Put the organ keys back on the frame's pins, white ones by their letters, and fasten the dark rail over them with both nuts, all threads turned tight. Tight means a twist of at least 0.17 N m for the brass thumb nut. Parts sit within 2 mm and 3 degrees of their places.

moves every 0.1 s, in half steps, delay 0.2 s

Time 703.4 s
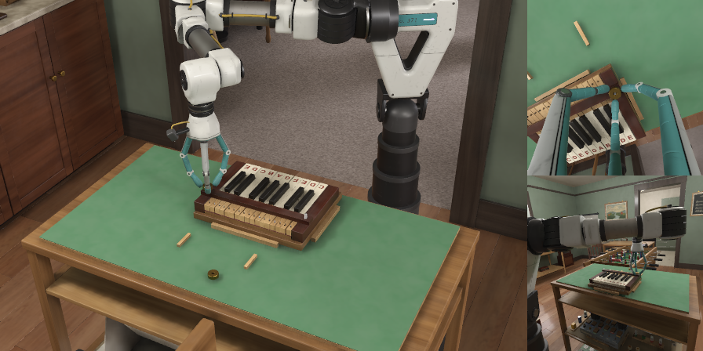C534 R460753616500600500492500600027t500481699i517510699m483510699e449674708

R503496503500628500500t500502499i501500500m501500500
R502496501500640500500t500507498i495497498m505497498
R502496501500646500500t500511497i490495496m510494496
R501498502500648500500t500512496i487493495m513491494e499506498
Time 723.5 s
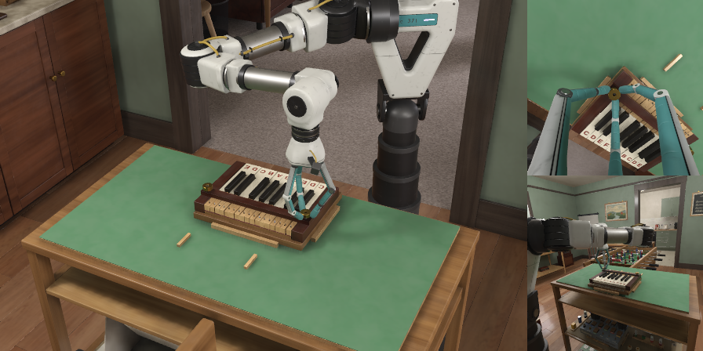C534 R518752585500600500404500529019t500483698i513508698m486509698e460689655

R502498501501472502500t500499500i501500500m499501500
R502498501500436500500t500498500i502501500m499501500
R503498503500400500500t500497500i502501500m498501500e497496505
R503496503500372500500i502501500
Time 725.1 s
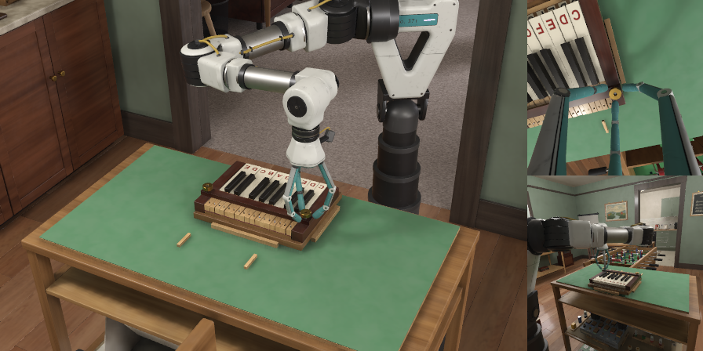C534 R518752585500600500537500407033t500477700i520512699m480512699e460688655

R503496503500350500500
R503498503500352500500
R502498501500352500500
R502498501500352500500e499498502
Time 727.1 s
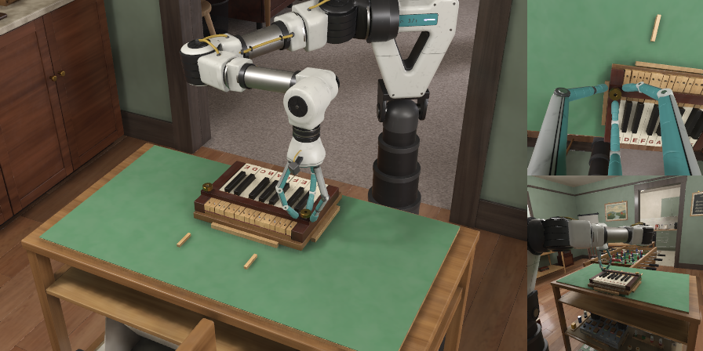C534 R518752585500600500437500578033t500477700i520512699m480512699e460687655

R501496504500508500500t500505500i496497500m504498500
R501496504500516500500t500505500m504498500
R501498502500530500500t500505500i496498500m504498500
R502498501500564500500t500501500i499500500m501499500
R502498501500600500500t500505498i494497498m505497498e499496502
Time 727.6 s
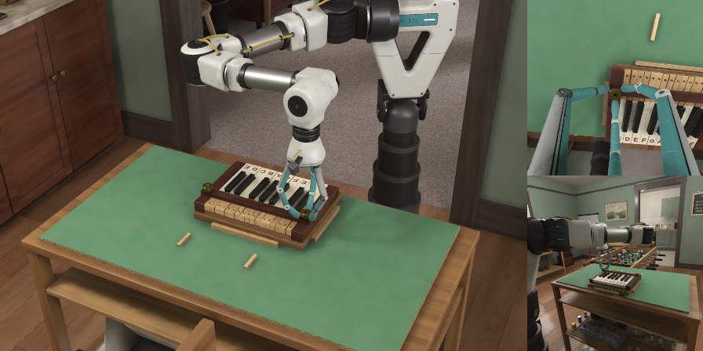C534 R518752585500600500440500580025t500482700i516509699m483510699e460687655

R502498501500626500500t500508497i490495496m509494496
R502498501498640501500m508494497
R503496503500646500500i490495497
R503496503500648500500
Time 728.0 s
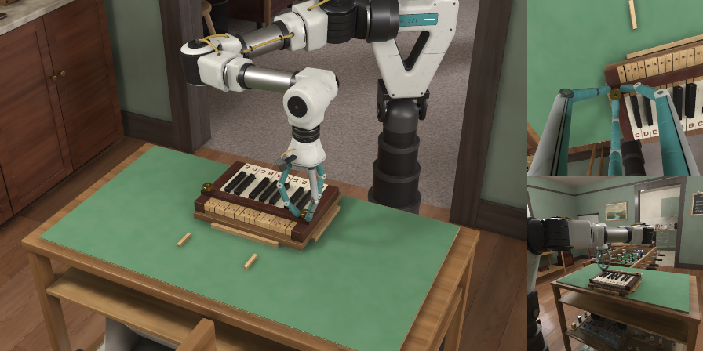C534 R518753585500600500478500598020t500484699i515508699m486509699e460687655

R502496501500650500500t500508498i488495497m509493497
R502496501500650500500t500507498i490496497m507494497e500498500
R502496501500650500500i489496496m508493497
R502496501500650500500t500508498i488495496m509492497
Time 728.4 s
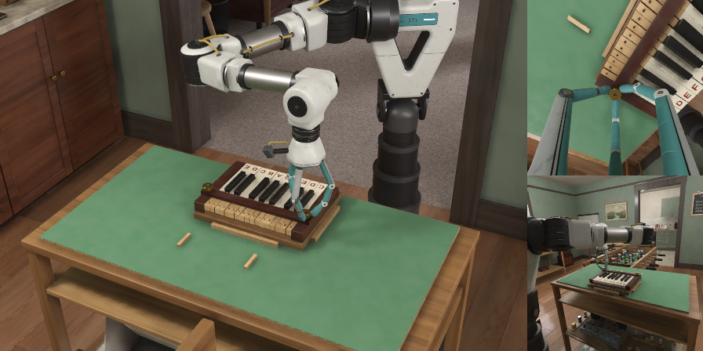C534 R518753585500600500553500585020t500485699i515508699m486509699e460688655

R502496501500648500500t500507498i489496496m508493497
R502496501500648500500
R502496501498648501500t500508498i488495496m509492497e499498502
R502496501498650501500t500507498i490496497m507493497
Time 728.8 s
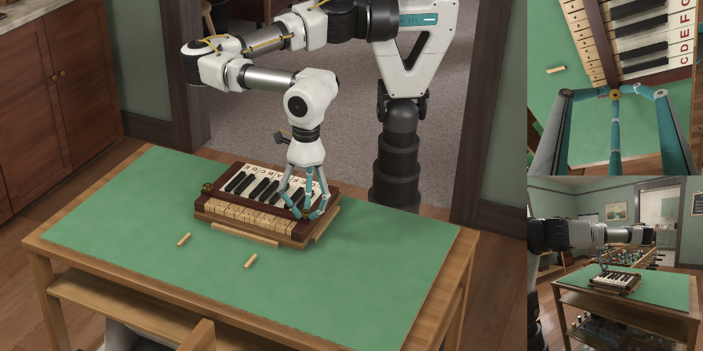C534 R518753585500600500598500521019t500484699i515508699m487509699e460688655

R502496501498650501500
R502498501500650500500t500508497i488495496
R502498501499650498500t500507498i490496497
R502496501499650498500t500508498i489495497m508493497e497500505
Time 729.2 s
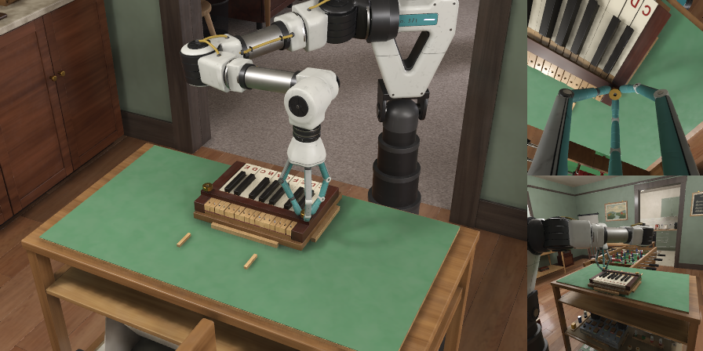C534 R518753585499600500583500445020t500484699i515508699m487508699e460688655

R502496501500650500500t500510497i488495496m509492496
R503496503500650500500t500509497i489496496m508494497
R502498501500648500500t500510497i488495496m510493496
R501496502498648501500t500509498i490495497m508493497e497498505
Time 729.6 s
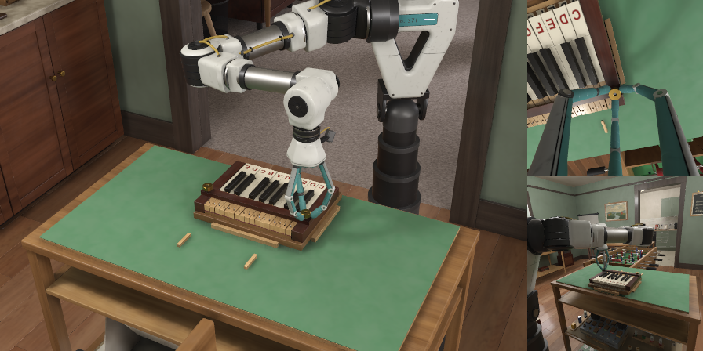C534 R518753585500600500519500402019t500484699i514508699m486508699e460688655

R501496504498648501500t500507498i492495497m507494497
R503496503498650501500t500508498i491495497m508494497
R503498503500650500500t500509497i489494496m509493496
R502498501499650498500t500507498i491496497m507494497
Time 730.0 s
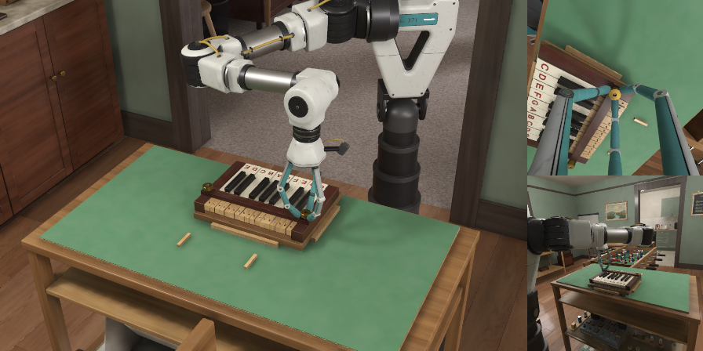C534 R518753585500600500443500418019t500484699i514508699m486508699e460688655

R502498501499650498500t500508498i491495497m508493497e499498502
R502496501498642501500t500509497i489494496m510492496
R503496503498606501500t500507498i492495497m508493497
hold
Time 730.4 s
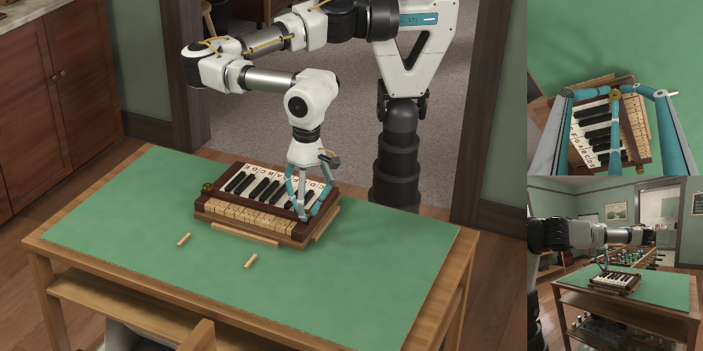C534 R518753585500600500401500483019t500484699i514508699m486509699e460689655

hold
Ri491494497
hold
hold
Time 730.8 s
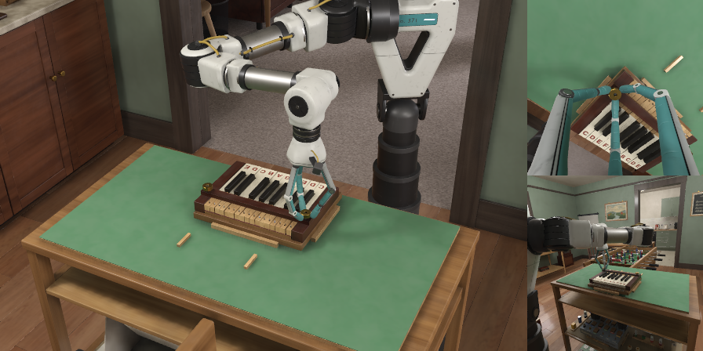C534 R518753585500600499404500528020t500484699i514508699m486509699e460688655

R502496501500498500500t500505499i493496498m506495498
R502496501500492500500t500502499i498499499m502498499
R502496501500484500500t500499500i501500500m499500500
R502498501500470500500t500499500i501501500m499501500
R502498501500436500500t500498500i501501500m499501500
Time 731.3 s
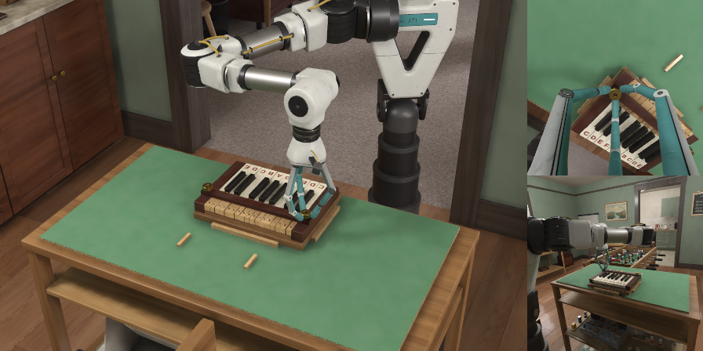C534 R518753585500600499404500528020t500484699i515508699m486509699e460688655

R501498504500400500500t500497500i502501500m498501500
R501498504501374502500t500495500i504502500m496502500
R501496504501360502500t500496500
R502496501501354502500t500497500e497492503
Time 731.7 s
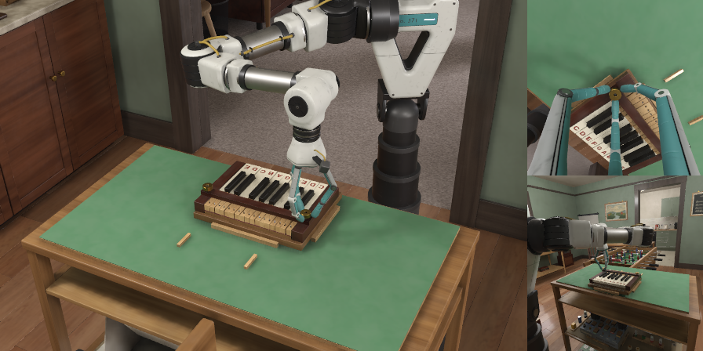C534 R518753585500600499400500500025t500481699i516510700m484510699e460688655

R502496501500352500500
R502496501500350500500
R501498502500350500500
R502498501501350502500
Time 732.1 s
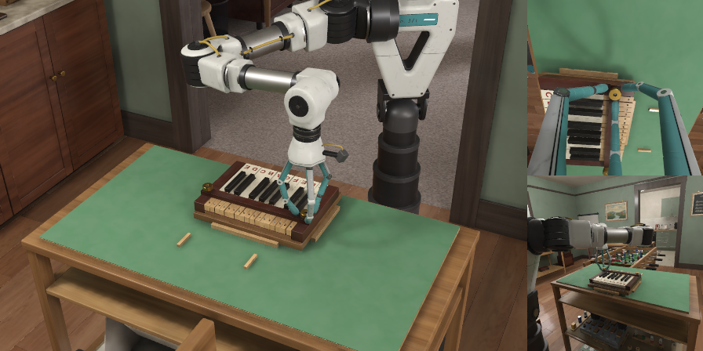C534 R518753585500600499427499432033t500477699i520511700m480512699e460688655

R502498501501352502500
R502498501501352502500
R501496502501350502500e499496502
R501498504501350502500
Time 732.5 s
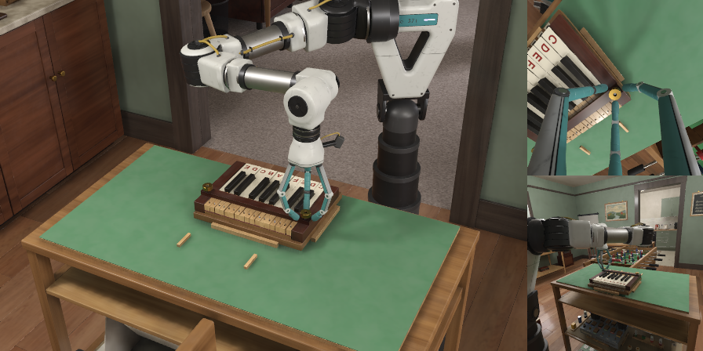C534 R518753585500600499498499400033t500477699i520511700m480512699e460688655

R501496504500350500500
R503498503502350499500
R502496501500352500500
R502498501501352502500e500498500
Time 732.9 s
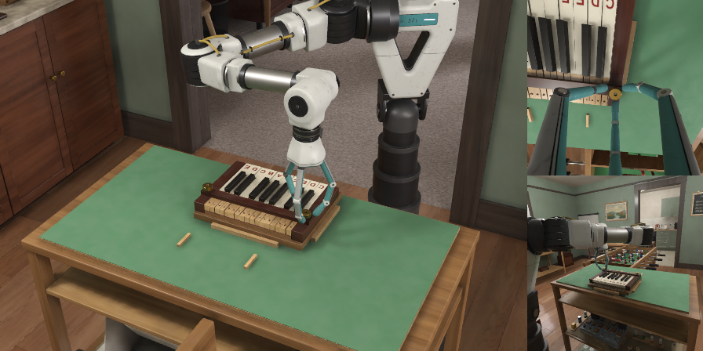C534 R518753585500600499570500429033t500477699i520511700m480512699e460688656

R502496501501352502500
R503498503501350502500
R502496501500350500500
R502498501500350500500
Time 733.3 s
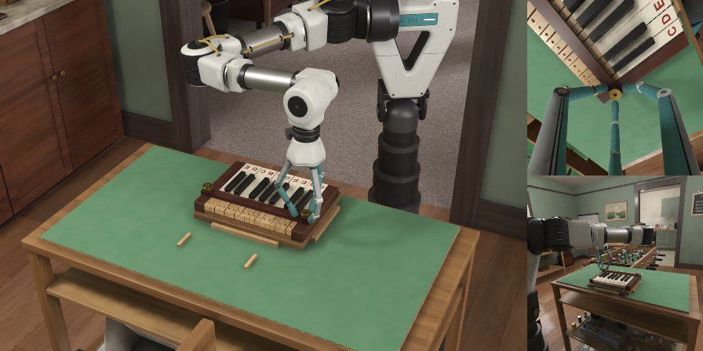C534 R518753585500600500600500500033t500477699i520511700m480512699e460688655

R501496502500350500500e499494502
R501498502500350500500
R501496502500350500500
R503498503500352500500
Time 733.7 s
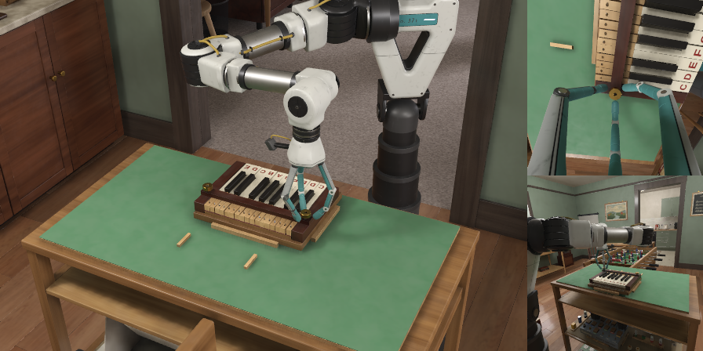C534 R518753585500600500570500572033t500477699i520511700m480512699e460688655

R503498503500352500500
R503498503498352501500
R503498503498358501500e497496505
R501496502498394501500
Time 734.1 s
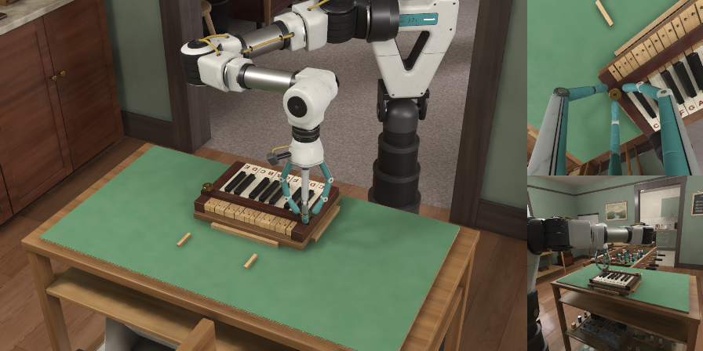C534 R518753585500600500498500600033t500477699i520511700m480512699e460687655

R501496502
hold
R502498501500490500500
hold
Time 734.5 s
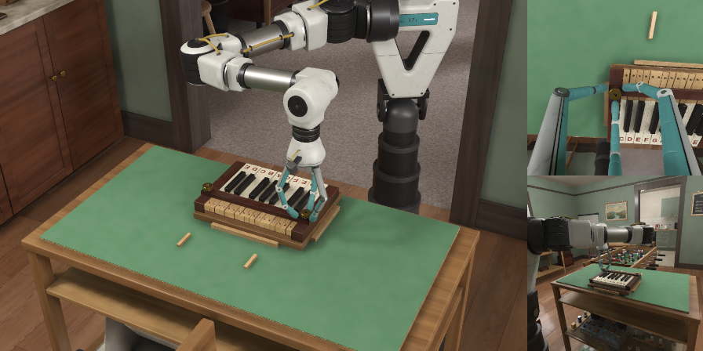C534 R518752585500600499440500580033t500477699i520511700m480512699e460687656

hold
hold
R501498504501504502500t500502500i497499500m502499500
R501498504501508502500t500505500i495497500m504497500
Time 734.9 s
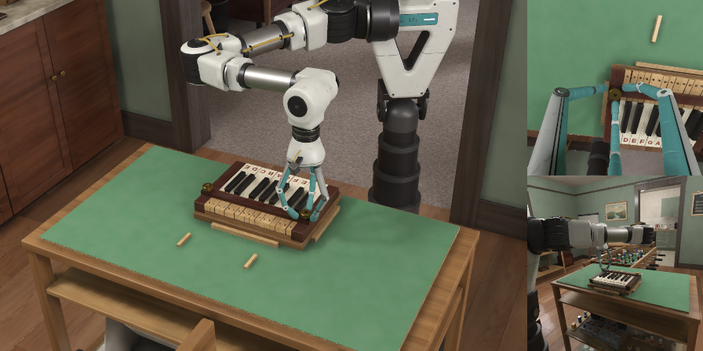C534 R518753585500600500436500577033t500477699i520511700m480512699e460687656

R503498503500516500500
R502496501500530500500t500505500i496497500m504498500
R502496501500564500500t500501500i498499500m501499500
R502496501500600500500t500504498i493496497m506497498
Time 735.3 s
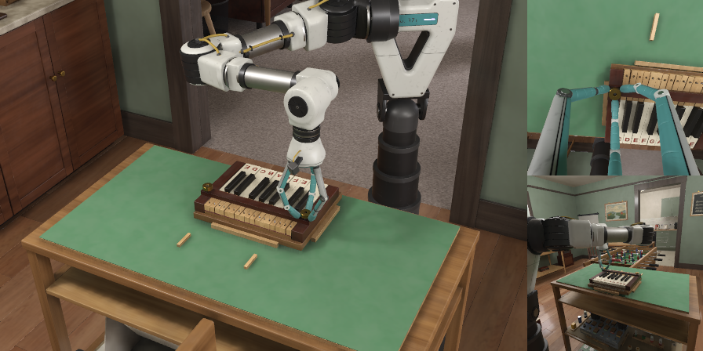C534 R518753585500600500440500580024t500482699i516509700m484509699e460687655

R503498503500628500500t500506498i489495496m509495497
R503498503498642501500t500506498m508494497e499498502
R502496501498646501500t500506498m507493497
R502496501498648501500t500507498i490495497m508493497
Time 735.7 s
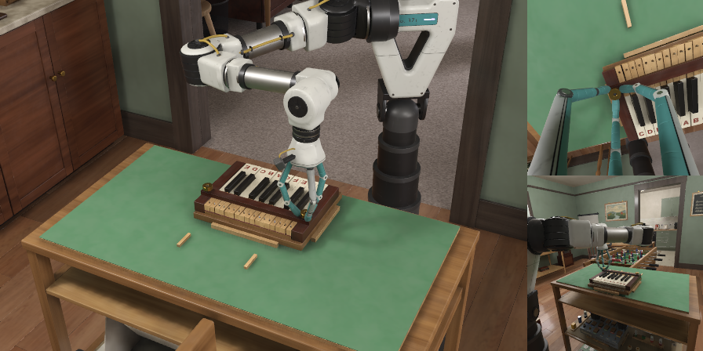C534 R518753585500600500487500599020t500483699i514507699m486509699e460687655

R502496501499650498500t500508498i488494496m509492496
R502496501499650498500
R502498501500650500500t500509498i487493496m510491496
R502496501500650500500t500509497i486493495m511490495e500498500
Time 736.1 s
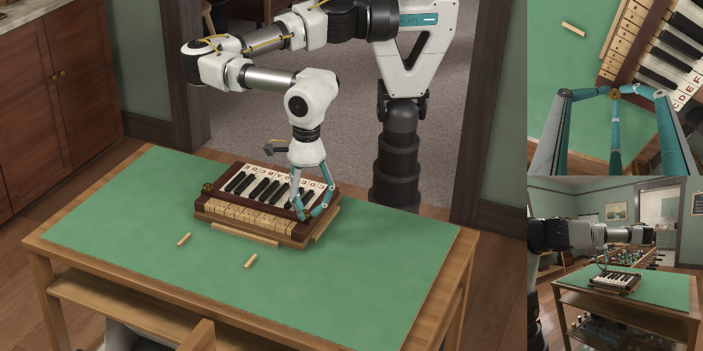C534 R518753585500600500561500579019t500484699i514507699m487509699e460687655

R502496501500650500500
R502496501500650500500
R501498502500650500500
R501498502500650500500
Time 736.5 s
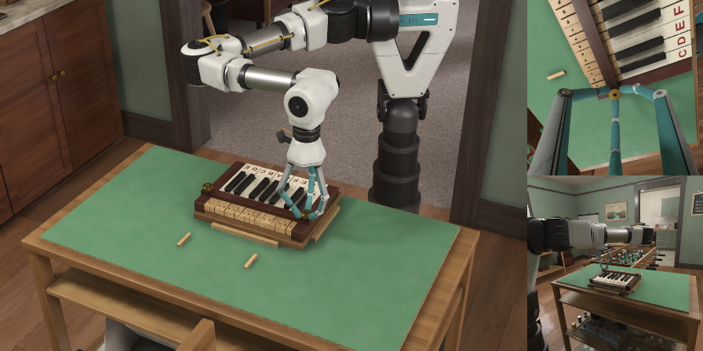C534 R518753585500600500599500511019t500484699i514507699m487509699e460688655

R501496502498650501500e497500505
R501496502498650501500
R501496502498650501500
R501496502500650500500
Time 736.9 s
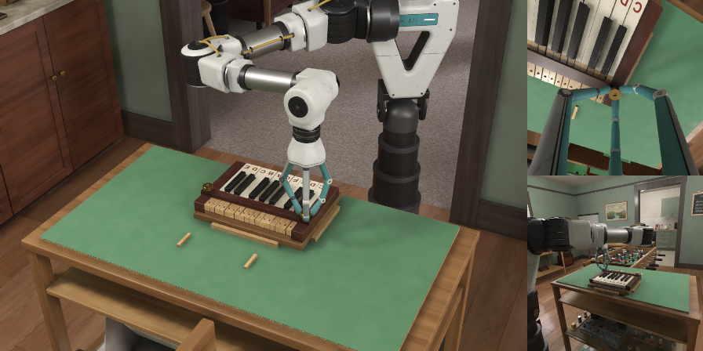C534 R518753585500600500577500437019t500484698i513508699m487509699e460688655

R501496502499650498500e497500505
R501498502499650498500
R501496504500648500500i487493495m510490496
R501496504500648500500
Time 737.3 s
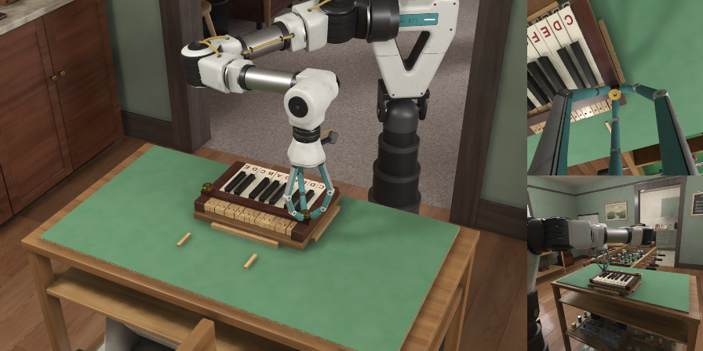C534 R518753585500600500509500400019t500484698i514507699m487509699e460688655

R503496503500650500500e499498502
R503496503498650501500
R503496503498650501500
R503498503500650500500
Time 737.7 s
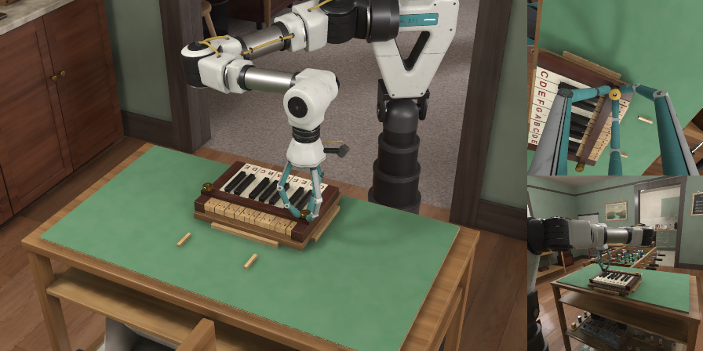C534 R518753585500600500435500424019t500484698i514507699m486509699e460689655

R503496503500650500500
R503496503500642500500e500498500
R503496503500604500500
R503496503498562501500
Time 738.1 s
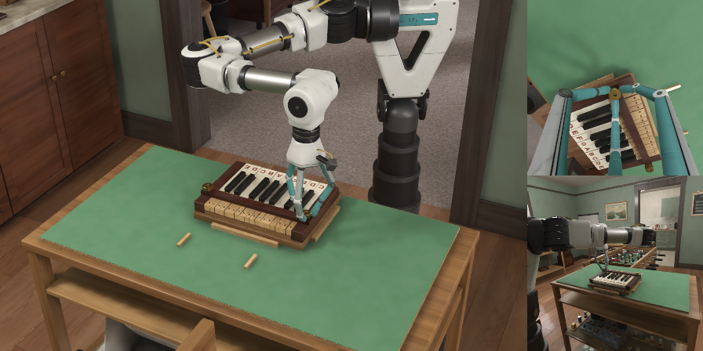C534 R518753585500600500400500494019t500484698i513507699m486509699e460689655

hold
hold
Ri487492495m510489495
hold
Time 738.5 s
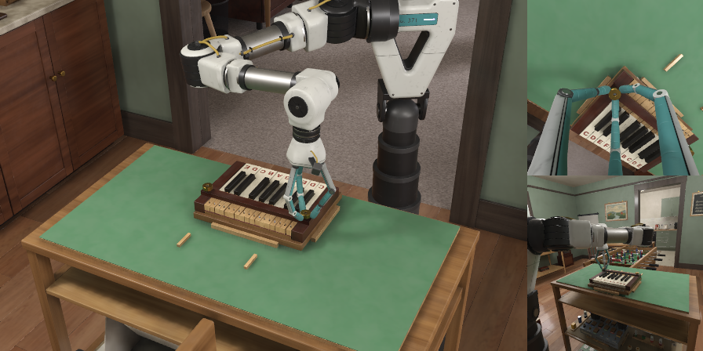C534 R518753585499600500404500529019t500484698i513507699m486509699e460688655

Rt500507498i490494496m508492496
R503496503500496500500t500502499i497498499m503497499
R503496503500492500500t500499500i501500500m500501500
R503496503500484500500t500499500i501501500m499501500
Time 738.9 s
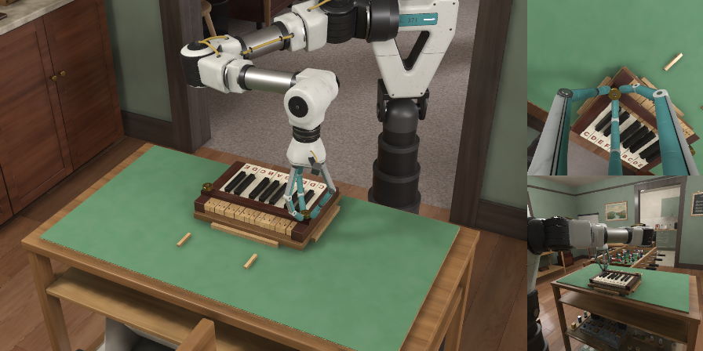C534 R518753585499600499405500530019t500484698i514507699m486508699e460688655

R502496501500472500500t500498500i501501500m498501500
R502498501500436500500t500498500i501501500m498501500
R502498501500400500500t500497500i503501500m497502500
R502498501500372500500
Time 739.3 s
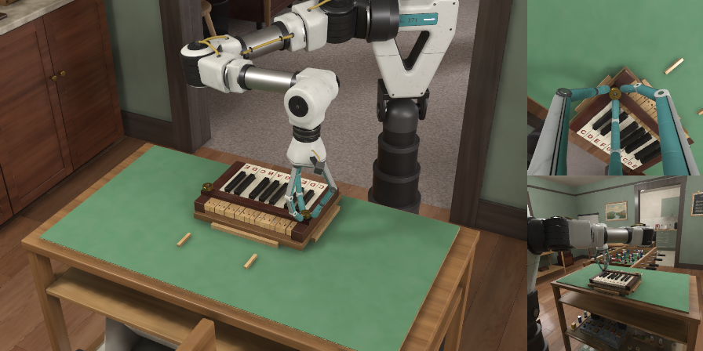C534 R518753585500600499402500520024t500481699i516509700m484510699e460688655

R502498501500358500500i503502500m498501500
R501496502501354502500t500498501m498500501e495494506
R501496502501352502500
R501496502501352502500i501500500m499500500
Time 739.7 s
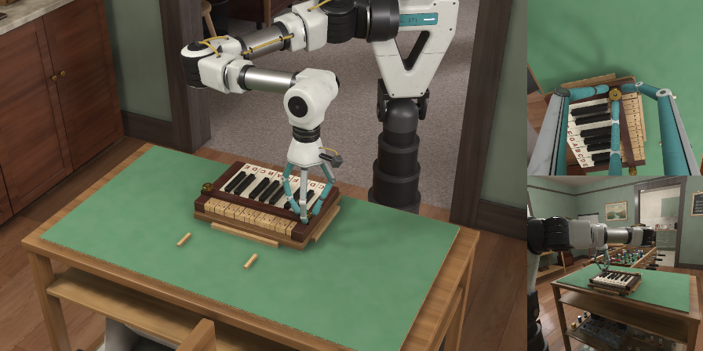C534 R518753585500600499410500456030t500479699i519511700m482512699e460689656

R503498503502350501500t500499500
R503498503500350500500
R503498503500350500500
R503498503500350500500e497496505
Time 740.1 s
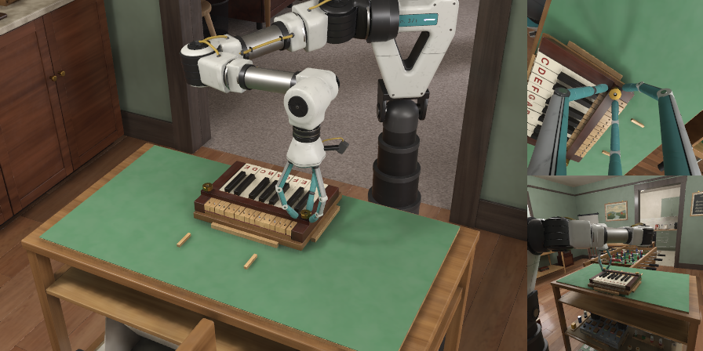C534 R518753585499600500468500405033t500477699i520511700m480511699e460688655

R501498502501350502500
R502498501501350502500
R502496501501352502500
R502496501500352500500
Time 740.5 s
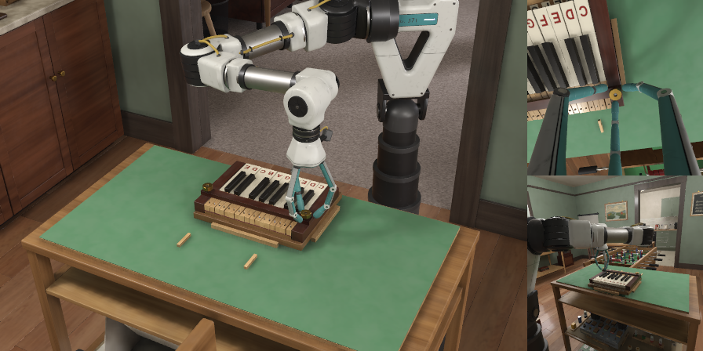C534 R518753585500600500546500411033t500477699i520511700m480511699e460688656

R502496501500350500500e499498502
R501498504500350500500
R501498504501350502500
R501498504501350502500
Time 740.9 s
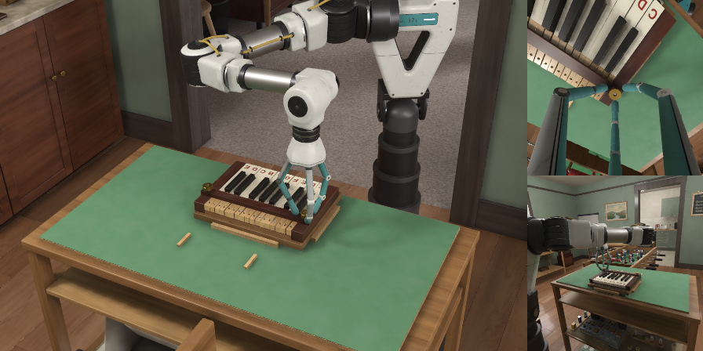C534 R518753585500600500596500470033t500477699i520511700m480511699e460688656

R502496501501350502500e497494503
R502496501500350500500
R502496501500350500500
R502498501500352500500
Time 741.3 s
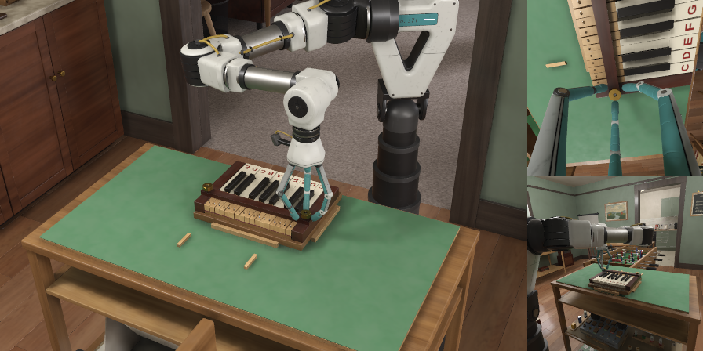C534 R518753585500600500588500548033t500477699i520511700m480511699e460688656

R502498501501352502500
R502498501501350502500
R501498504500350500500e497496505
R501498504500350500500
